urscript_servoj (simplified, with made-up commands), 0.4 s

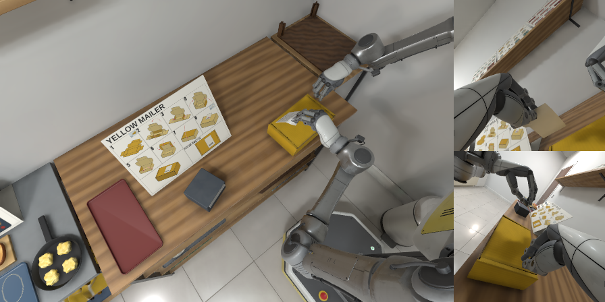R joints 63 62 -103 85 -5 31 64, 604 -206 115, 5 26 -97, 18 95 26, 0, tips 18 46 134, 26 57 136, 7 57 134, -12 55 131. L joints 19 13 -67 99 -70 -79 87, 550 -20 194, 82 8 -57, -57 -5 -82, 0, tips 17 -42 134, 25 -54 135, 6 -55 135, -11 -52 130. Torso joints 837. Base. Camera 311 451 916, 37 -22 -90, -59 -80 -5
right: servoj([1.0942, 1.0757, -1.7964, 1.4794, -0.0944, 0.5381, 1.1224])
right: rq_move(255)
right: set_thumb([0.018, 0.046, 0.134])
right: set_index([0.026, 0.057, 0.136])
right: set_middle([0.007, 0.057, 0.134])
right: set_ring([-0.012, 0.055, 0.131])
left: servoj([0.3353, 0.2232, -1.1769, 1.7217, -1.2137, -1.3709, 1.5272])
left: rq_move(255)
left: set_thumb([0.017, -0.042, 0.134])
left: set_index([0.025, -0.054, 0.135])
left: set_middle([0.006, -0.055, 0.135])
left: set_ring([-0.011, -0.052, 0.130])
set_torso([0.837])
set_base([0.000, 0.000, 0.0000])

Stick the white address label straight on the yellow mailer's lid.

right: servoj([1.0956, 1.0758, -1.7970, 1.4816, -0.0950, 0.5365, 1.1240])
right: rq_move(254)
right: set_thumb([0.019, 0.049, 0.133])
right: set_index([0.024, 0.054, 0.134])
right: set_ring([-0.012, 0.056, 0.131])
left: servoj([0.4072, 0.0220, -1.2021, 1.4495, -1.2344, -1.3733, 1.6000])
left: set_thumb([0.015, -0.052, 0.130])
left: set_index([0.023, -0.047, 0.131])
left: set_middle([0.006, -0.051, 0.133])
